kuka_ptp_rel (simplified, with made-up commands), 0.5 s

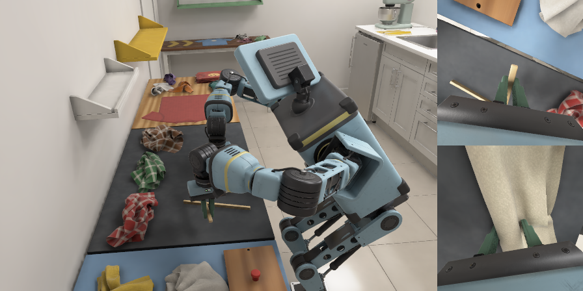R joints 147 23 -110 109 104 -74 160, 465 -73 816, 1 -2 -100, -98 -18 0, 47. L joints 152 52 -109 104 -74 88 -31, 519 285 880, 0 0 -100, 98 18 0, 11. Torso joints 265. Base. Camera 517 1195 1600, -4 -88 -46, -100 7 -4

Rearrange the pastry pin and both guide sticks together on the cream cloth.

R: PTP_REL {A1 1.11, A2 0.25, A3 1.19, A4 -0.26, A5 1.47, A6 -1.42, A7 -0.51}
R: GRIP(52.2)
L: PTP_REL {A1 0.06, A2 0.06, A3 0.07, A4 0.58, A5 0.02, A6 -0.05, A7 0.52}
L: GRIP(7.2)
